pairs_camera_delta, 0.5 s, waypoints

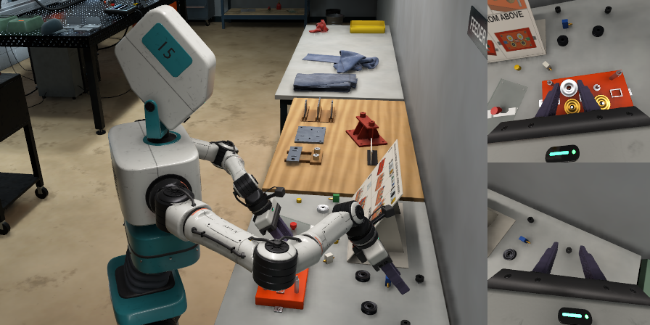R 404 308 1433, 59 70 40, 10 42 -90, 54. L 155 270 1697, 58 78 25, -19 43 -88, 44. Base. Camera 1059, -3 -90 -43

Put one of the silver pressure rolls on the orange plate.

R: position x=-1 y=+1 z=+0 rotation rx=-0.1 ry=-0.6 rz=+0.1 | L: position x=+0 y=+4 z=+2 rotation rx=+0.0 ry=+0.1 rz=+0.1 grip=-10
